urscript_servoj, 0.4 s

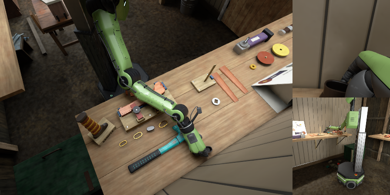R joints 33 42 54 -38 71, 634 -640 851, 56 -13 -82, 28 -90 34, 16, tips 15 25 124, 15 68 125, 6 43 69, -10 40 61. Torso joints 629. Base. Camera 390 -784 1623, -9 42 -90, 98 18 -1
servoj([0.5673, 0.7363, 0.9379, -0.6583, 1.2315])
rq_move(213)
set_thumb([0.015, 0.025, 0.124])
set_index([0.015, 0.068, 0.125])
set_middle([0.006, 0.043, 0.069])
set_ring([-0.010, 0.040, 0.061])
set_torso([0.629])
set_base([0.000, 0.000, 0.0000])

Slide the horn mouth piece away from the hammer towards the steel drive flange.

servoj([0.5838, 0.7175, 0.9536, -0.6882, 1.1588])
rq_move(251)
set_thumb([0.015, 0.031, 0.123])
set_index([0.016, 0.062, 0.124])
set_middle([0.006, 0.044, 0.067])
set_ring([-0.010, 0.041, 0.059])
set_base([0.000, 0.000, 0.0001])
